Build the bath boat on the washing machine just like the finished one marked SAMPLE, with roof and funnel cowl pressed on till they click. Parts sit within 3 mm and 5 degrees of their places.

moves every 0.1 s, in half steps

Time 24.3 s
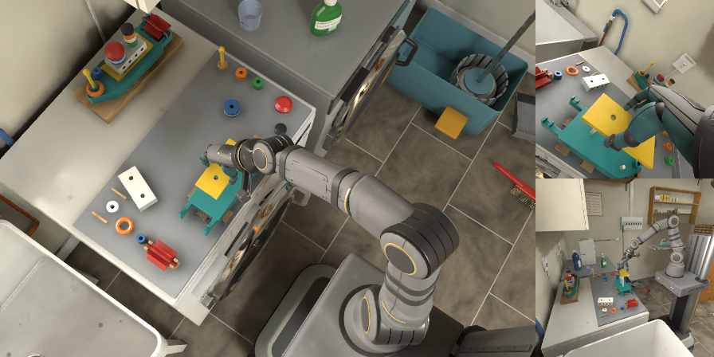C572 R488777340492599488417500556036t513504605i512568605m505538552e565692288

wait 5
R499500502
hold
hold
R501500503
R498500503500502500500
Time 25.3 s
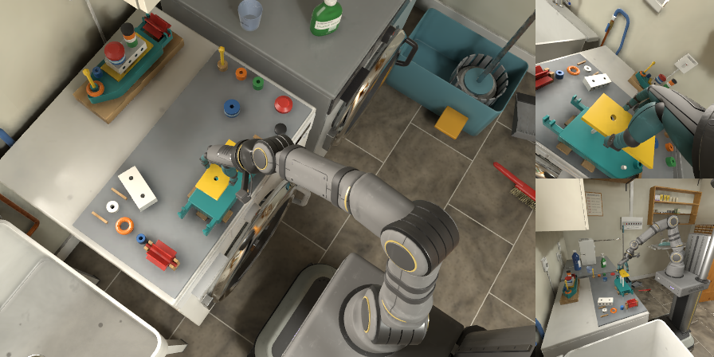C572 R488778340492599488417500555036t513504605i512568605m505538552e565693289

R495502504500504500500
R492504505
R492504505502504501500
R495506504
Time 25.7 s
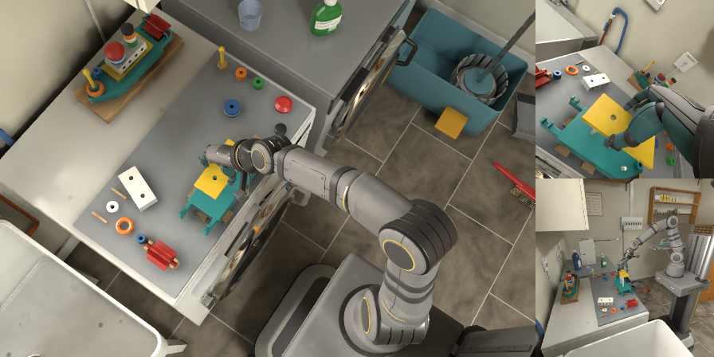C572 R487778341492599488418500557036t513504605i512568605m505538552e565693289

R499508502
R500512500
R500512500
hold
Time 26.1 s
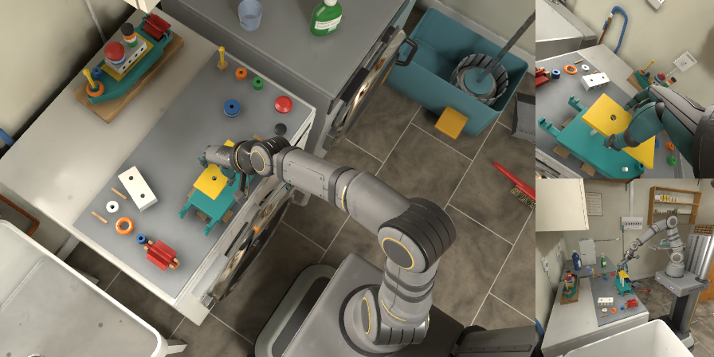C572 R487780341491599489418500557036t513504605i512568605m505538552e565693290

hold
hold
hold
R501514503
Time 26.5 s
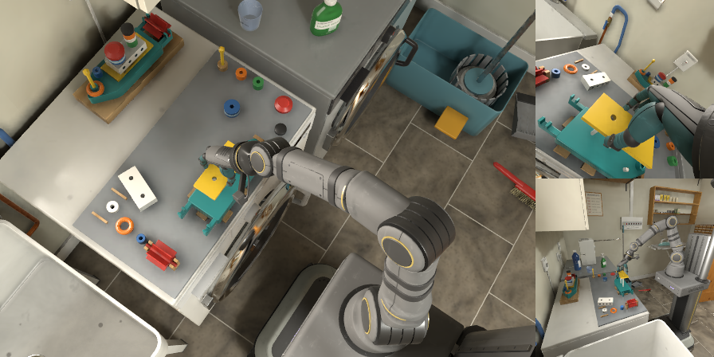C572 R487780341491599489418500557036t513504605i512568605m505538552e564694290

R501528503
R501538503
R500538500t499511500i502490500
R500536500
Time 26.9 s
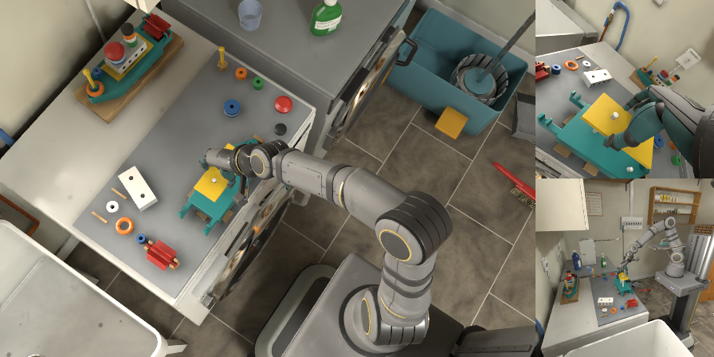C572 R487785341491599489418500557037t513504605i513568605m505538552e564695293

R500536500
R500550500
R500564500
R502576501
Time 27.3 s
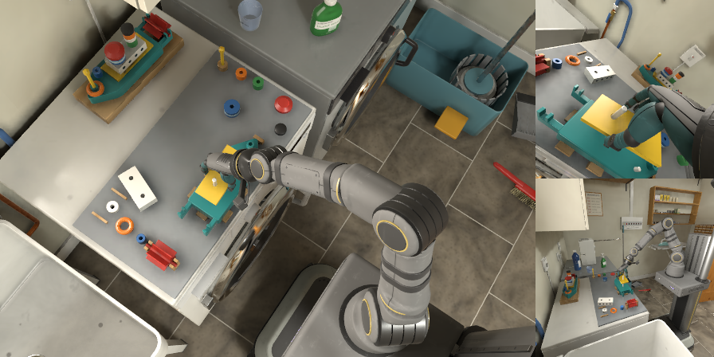C572 R487792341492599489418500557036t512504605i514568606m505538552e563697297

R499574502
R499556502
R499540502
R499522502
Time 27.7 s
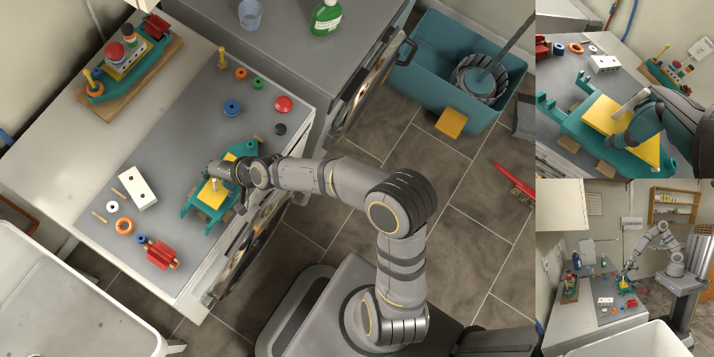C572 R487802341491599489418500557036t513504605i514568606m505538552e562701304

hold
hold
Rt501511500i500491499
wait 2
Rt500505500i500495500
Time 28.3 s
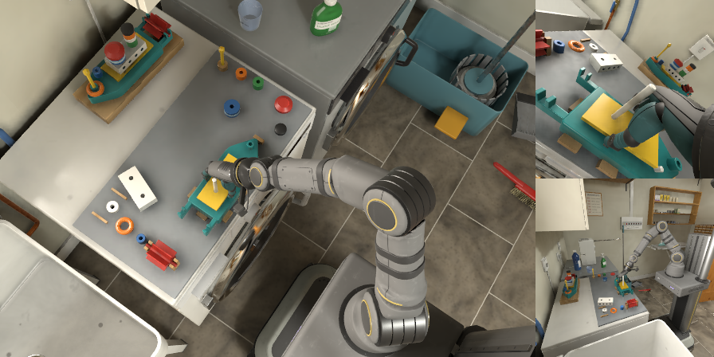C572 R487803341492599489418500557037t513504605i513568606m505538552e562702305

Rt499500500i501500500
Rt500499500i501501500
Rt500499500i501502500
Rt500498500i500502500
Rt500497500i500503500
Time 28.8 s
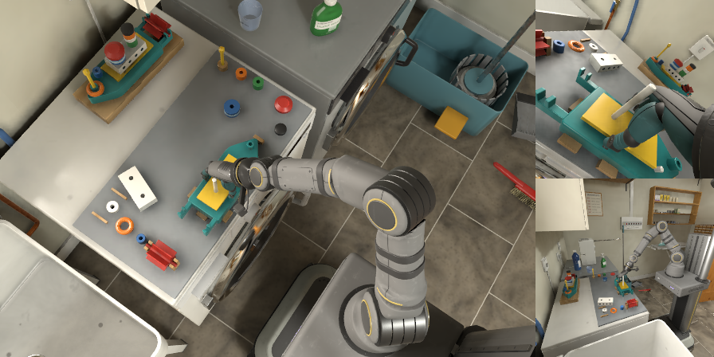C572 R487803341491599489418499557040t513502605i514570606m505538552e562702305

Rt500494500i499510500m500499504
Rt500496500i499511499m500498506
Rt500499500i499510499m500499507
Rt500502500i499502499m500500507
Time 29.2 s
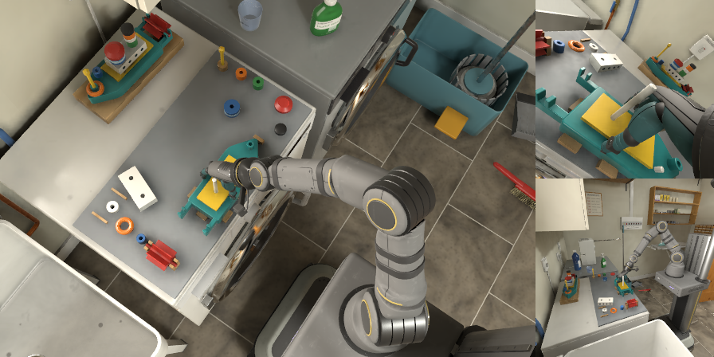C572 R487803341491599489418499557049t513497605i513581605m505536558e562702305

Ri500497500
Rt500506501i500491501m500500501
Rt500510501i500488501m500500497
Rt500501500i500501500m500500501
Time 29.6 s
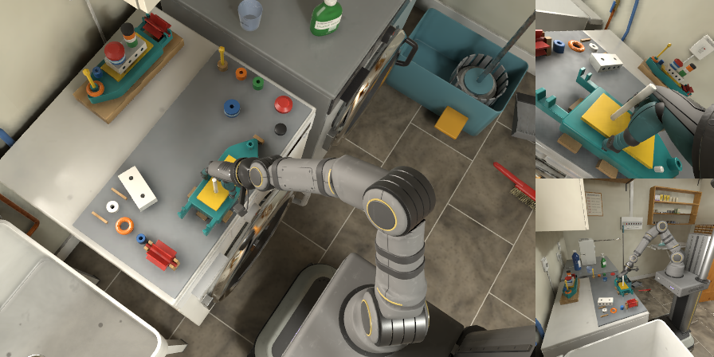C572 R487803341492599489418500557041t513501605i513573606m505536561e562702305

Rt500499499m500500501
Rt500497499m500500502
hold
Rt500498500
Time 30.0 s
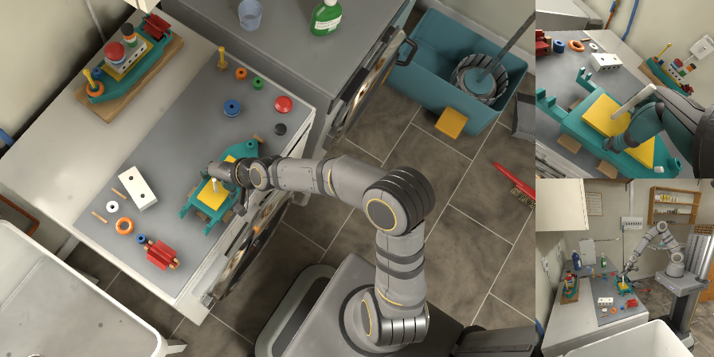C572 R487803341492599489418500557046t513499604i513578605m505536562e561702305

Rt500499500
hold
Rt500501500
R500488500497500501500
R500466500497496501500
R494434498492490502500
R481406493486478503500
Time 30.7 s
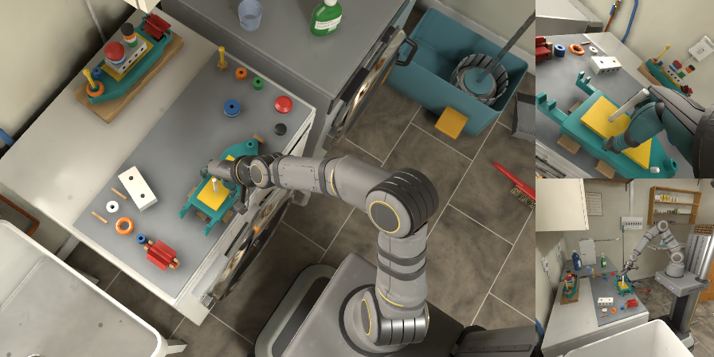C572 R486799341491599487417500556045t513500604i513578605m505536562e563701303

R456398479481468504500t500506500i500495500
R428408464477462507500t500511500i500489500
R404434449474460507500t500512500i500489500
R386462437475462506500t500511500i500489500
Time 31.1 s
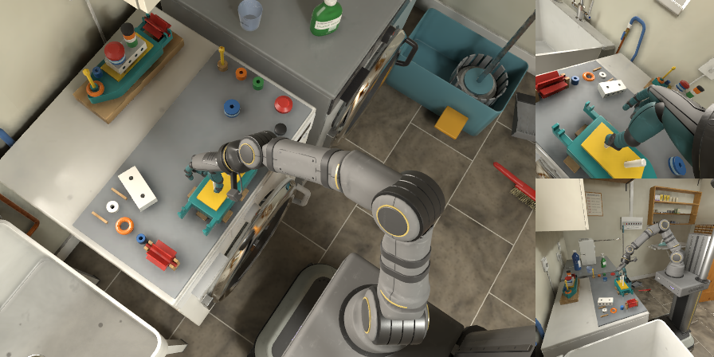C572 R478785336492597475409503540032t513509604i513569605m505536562e564701303

R375484433477464507500t500499500i500499500
R371496430480466506500t500504500i500494500m500500499
R374514430479464508500t500501500i500497500m500501500
R381536434477462507500t500504500m500500501
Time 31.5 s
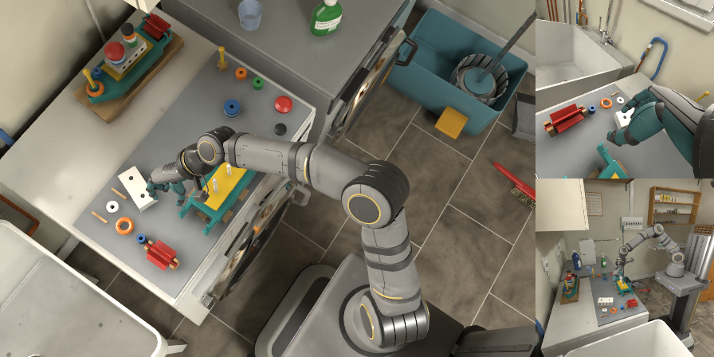C572 R461783327495593464403504524025t513512605i513564606m505536562e552709310

R399564446476460508500t500501500i500498500m500500501
R426592460476462508500t500505499i500494499m500500499
R454600476480468506500t500501500i500499500m500500499
R475592487484476506500t500501500i500501500m499500500
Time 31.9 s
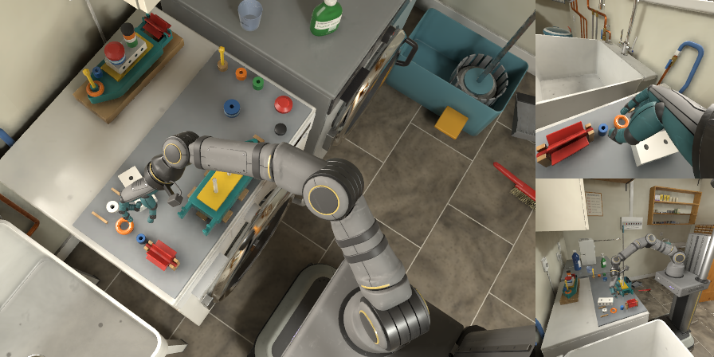C572 R445794317501587450400502500019t513517604i513559605m505537562e539727317

R489568495491484504500i500503500m500500501
R497546498493490503500
R500526500
hold
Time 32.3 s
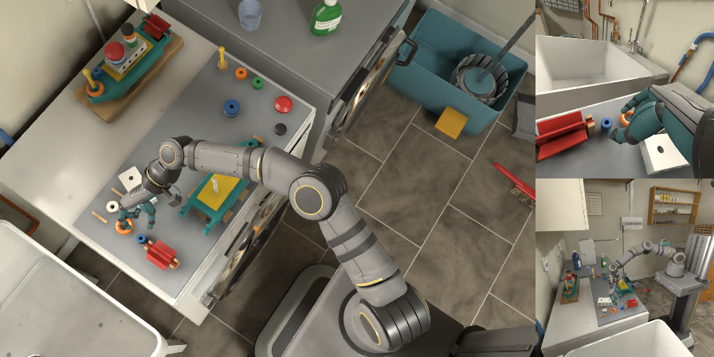C572 R443803317504584446400500492021t513516604i513562605m505537562e535737319

hold
hold
hold
R502508485t500501500
R505516470503500499500t500505499i500496499m500500499
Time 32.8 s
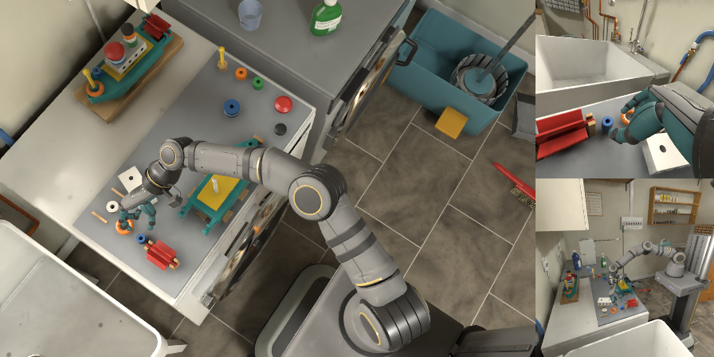C572 R443804316504584446400500492021t513516604i513562605m505537563e535738319

R505528465t500502500i500498500m499500500
R504532472t500504500i500496500m499500500
R502528485t500503501i500497501m500500501
Rt500504500i500496500
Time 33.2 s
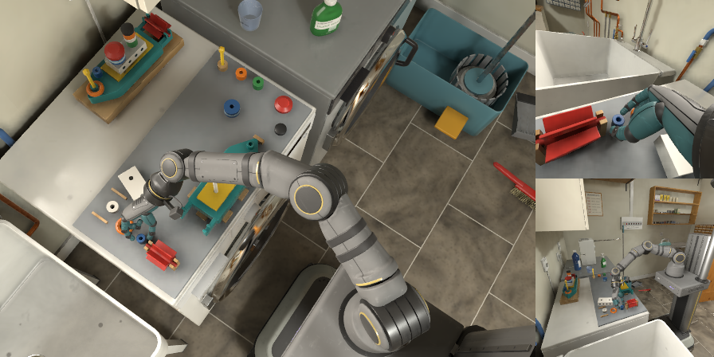C572 R444809312504585447400500492014t513521605i513558605m505536562e536737319

Rt500504500i500496500
Rt500505500i500495500
Ri500496500
Rt499504500i500495500
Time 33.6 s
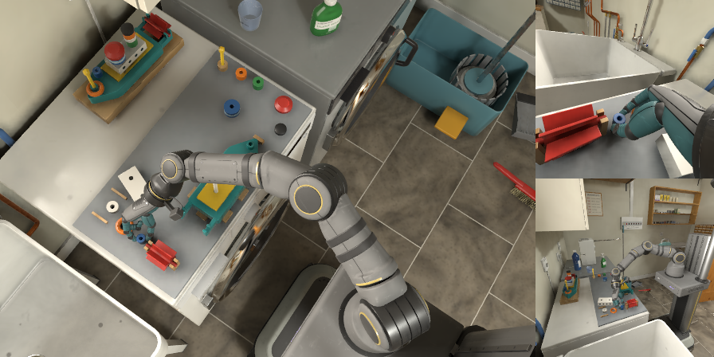C572 R444809311504585447400500492009t513524605i513554606m505537563e535738319

Rt500503499i500497499m500500499
Rt500507498i501493498m500500498
Rt501509497i502491497m500500497
hold
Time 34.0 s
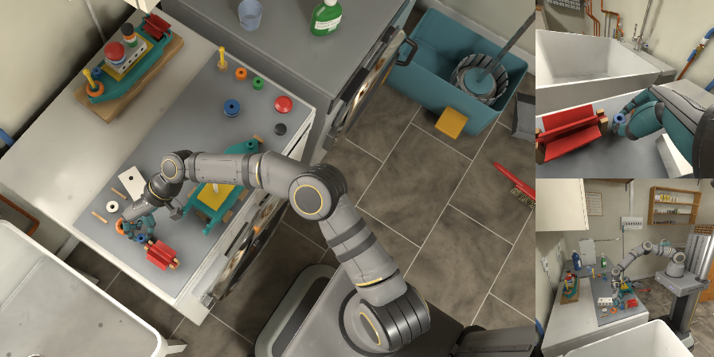C572 R444809311504585447400500492007t513525604i513553605m505537561e535738319

Rt501510497i501490497m500500497
hold
R502496501m500500497
R505478503500502500500
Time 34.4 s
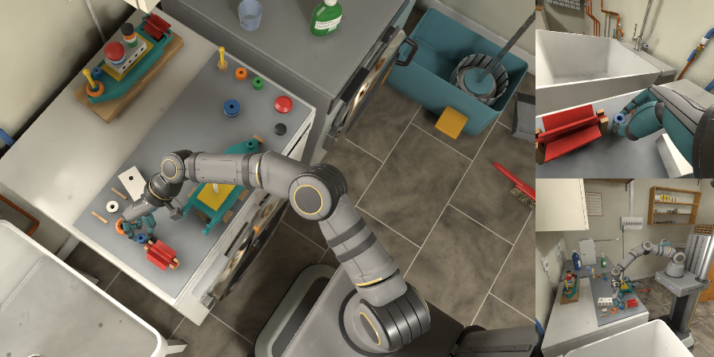C572 R444809311504585447400500492007t513526604i513553605m505537558e536738319

R514454509500506500500
R529422521500516500500m500500497
R546400532500524500500
R559384542500530500500
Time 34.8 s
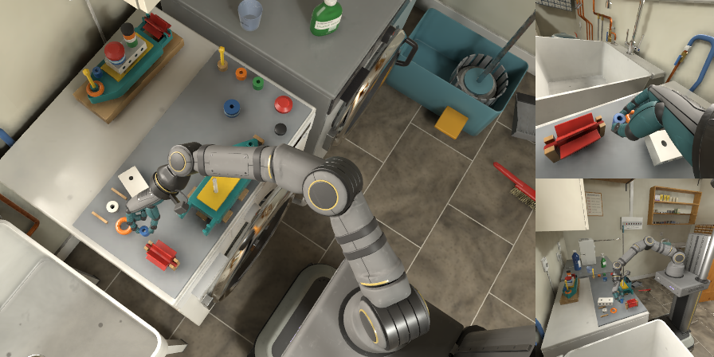C572 R448798315499585447400500501007t513526604i513553605m505537555e541730319

R565378546500534500500m500501498
R572380550500536500500
R579386555498536499500
R590402564498538499500
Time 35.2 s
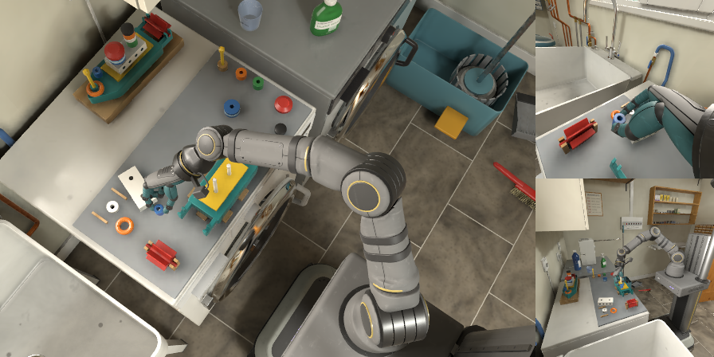C572 R459779322489585449402500520007t513526604i513553605m505538553e555713315

R601422573498538499500
R611446579500538500500
R616468585500536500500
R620484588500536500500
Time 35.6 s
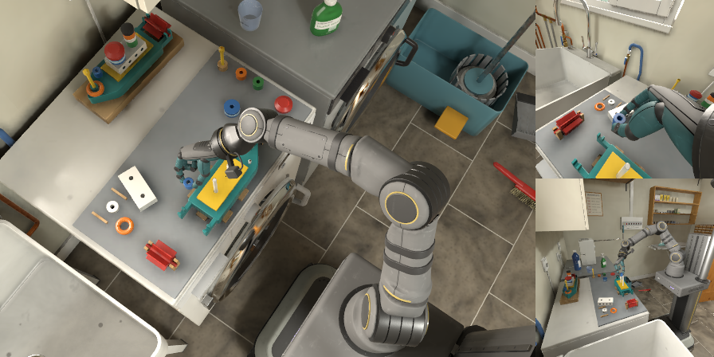C572 R476771335479585452408499540007t513526604i513553605m505538553e568703308

R620494588498536499500
R621504589498536499500
R618514586498538499500
R609540578500540500500e554502494
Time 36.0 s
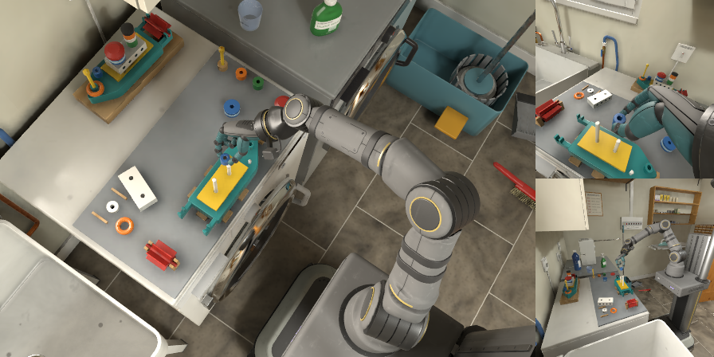C572 R494771348469585457418500557007t513526604i513553605m505538553e578700303

R595570567500544500500
R569598548500542500500
R543612529500538500500
R520604513500530500500
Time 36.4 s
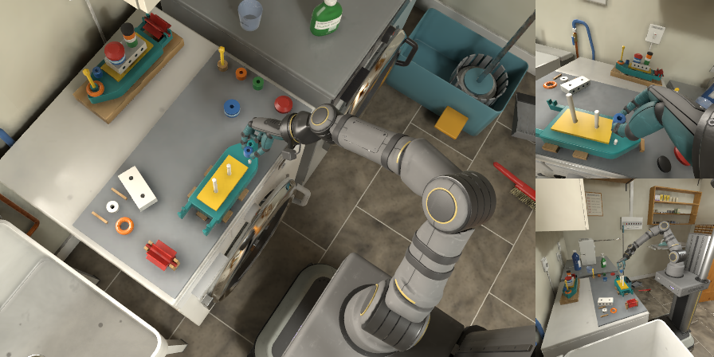C572 R505786356460585464432499574007t513526604i513553605m505538553e585704306

R508586505501520498500
R503558502501512498500
R500536500
R498520499
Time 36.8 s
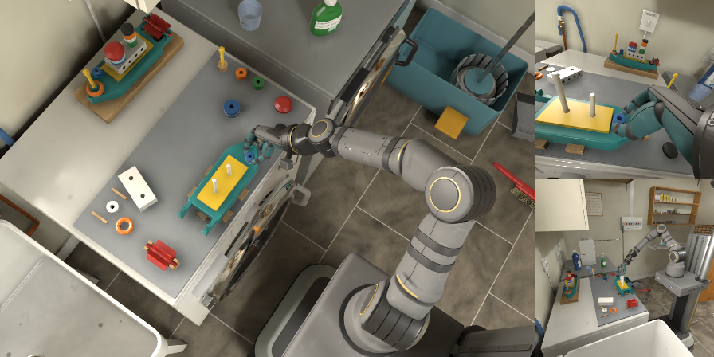C572 R505795357458585467438499578007t513526604i513553605m505538553e589709311

hold
hold
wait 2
R499500502498500499500
R498502503496500495500
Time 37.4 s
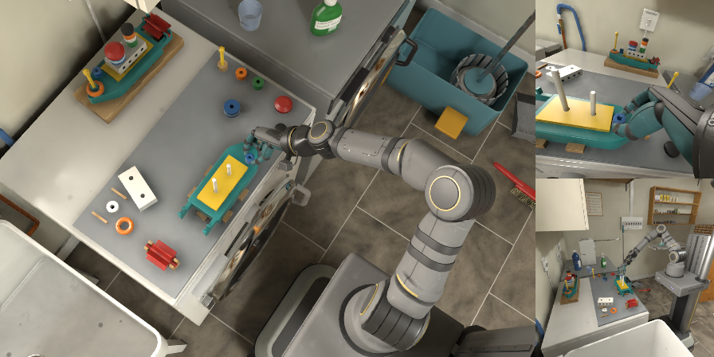C572 R505796356458585467438500578007t513526604i513553605m505538553e589710311

R498502506494500491500
R497504505493500489500
R498506506495500490500
R498508503
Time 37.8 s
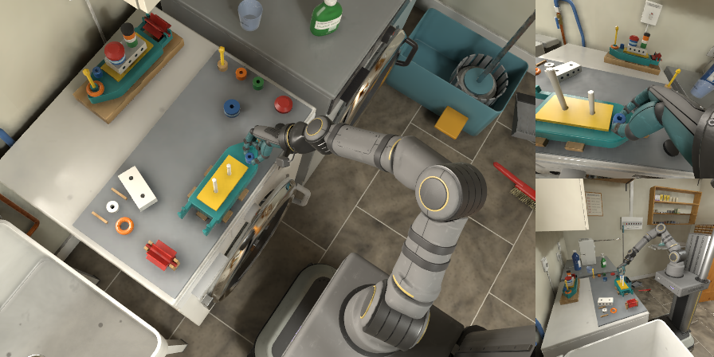C572 R505797357462586465438505578007t513526604i513553605m505538553e584708311

R499512502
R500512500
R500514500
R500514500
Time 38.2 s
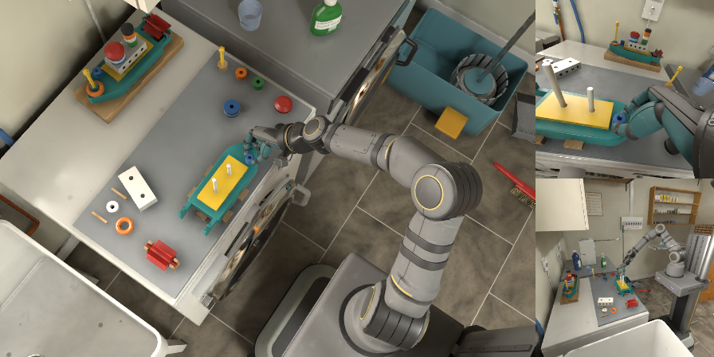C572 R505798357464586464438506578007t513526604i513553605m505538553e583708312

R500516500
R499516502
R499512502
R499508502
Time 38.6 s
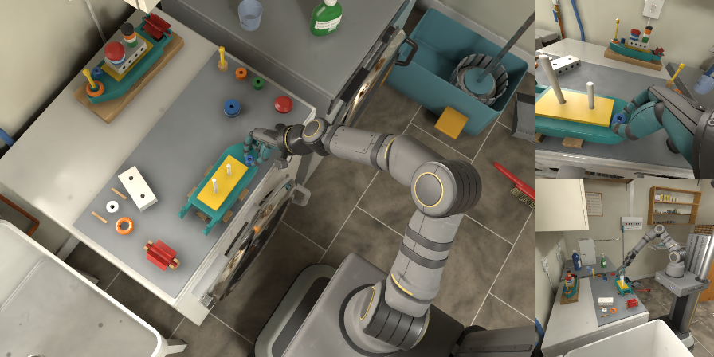C572 R505801357464586464438506578007t513525604i513553605m505538553e583710313

hold
hold
hold
Rt500505499i501495499
Rt499500500i500501500
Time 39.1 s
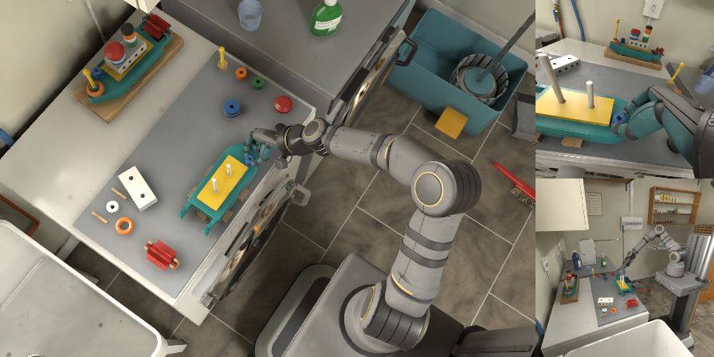C572 R505801357464586464438506578008t513525604i513553605m505538553e583710314

Rt500499500
Rt500499500i500502500
Rt500498500i500502500
Rt500498500i500503500
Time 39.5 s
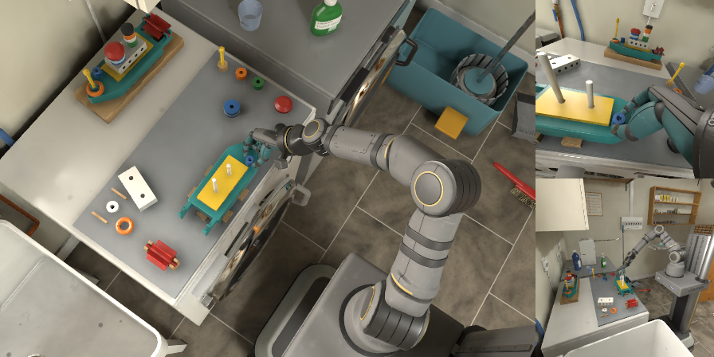C572 R505801357464586464438506578011t513523605i513555605m505538553e583710314

Rt500495500i500505500m500499503
Rt500496500m500499506
Rm500498506
Rm500500505
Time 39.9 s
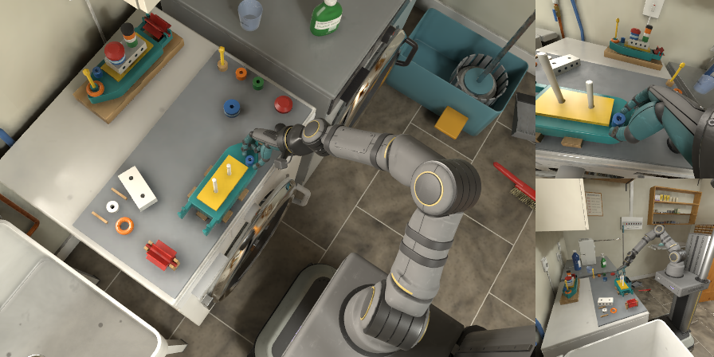C572 R505801357464586464438506578017t513519605i513559605m505536559e583710314

Rm500500504
hold
hold
R500476500500504500500t500495500i500506500
R500452500501512503500t500489500i500511500
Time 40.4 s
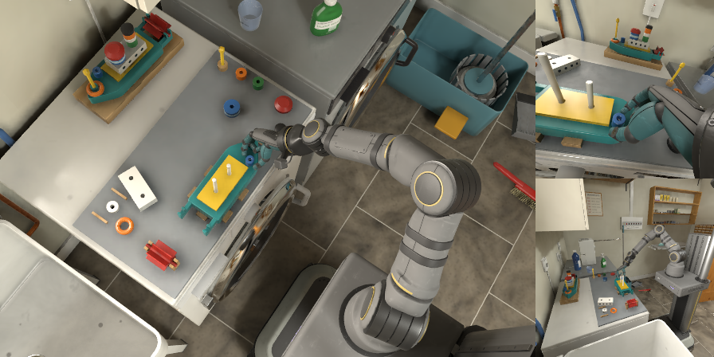C572 R505801357463586464438506578019t513517605i513561605m505536562e583710313

R499424497501524506500t500485500i500515500
R496412495502536508500t500489500
R489412491504544509500
R480418487504548509500
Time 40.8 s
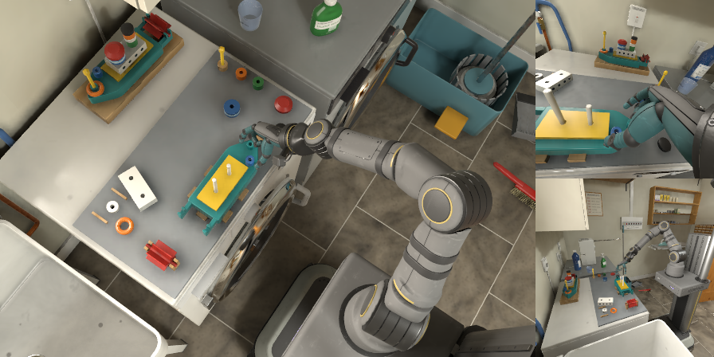C572 R504789357455585472451503587039t513504605i513575605m505536562e584702304

R467430484504550509500
R456442479502550511500
R442458475502550511500
R431470471504550512500
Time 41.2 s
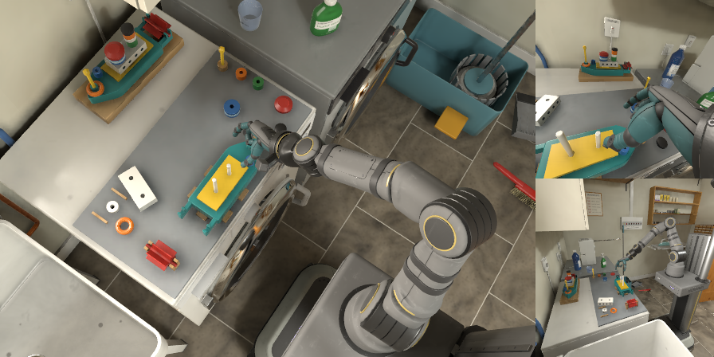C572 R498778355445583487476500597041t513503605i513576605m505536562e581696295

R418480465505550510500
R409488461505550510500
R404496458504550512500
R401500459502550511500
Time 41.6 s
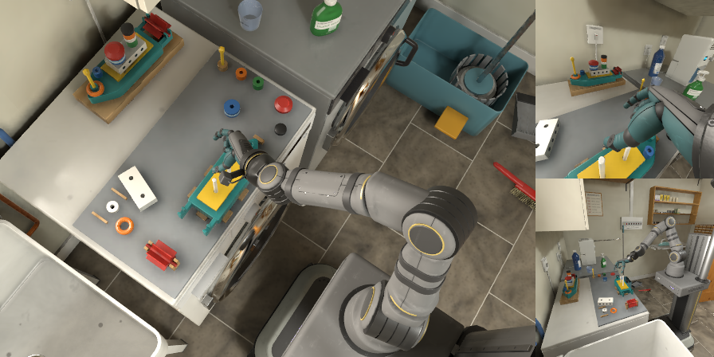C572 R485776350439579504503497600041t513503605i513576605m505536562e573696296

R402506460502552511500
R404514458504552509500
R407524460504552509500e387566556
R411534461505550510500e377576545
